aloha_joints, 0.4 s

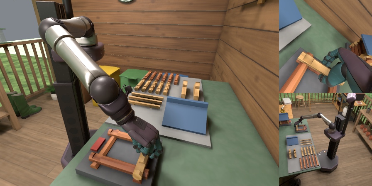R joints 94 91 61 46 -42 37 -46, 360 -639 63, 2 -1 -100, 92 -39 3, 31, tips 15 24 124, 24 70 126, 6 69 125, -10 41 60, -22 40 53. Torso joints 823. Base. Camera 305 -966 438, 9 89 -45, 100 -9 2
[1.632, 1.587, 1.071, 0.805, -0.724, 0.650, -0.799, 0.32, 0.015, 0.024, 0.124, 0.024, 0.070, 0.126, 0.006, 0.069, 0.125, -0.010, 0.041, 0.060, -0.022, 0.040, 0.053, 0.823, 0.000, 0.000, 0.000]

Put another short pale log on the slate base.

[1.625, 1.459, 1.049, 0.888, -0.705, 0.668, -0.696, 0.32, 0.015, 0.024, 0.124, 0.023, 0.070, 0.126, 0.007, 0.069, 0.125, -0.010, 0.041, 0.063, -0.021, 0.039, 0.059, 0.823, 0.000, 0.000, 0.000]
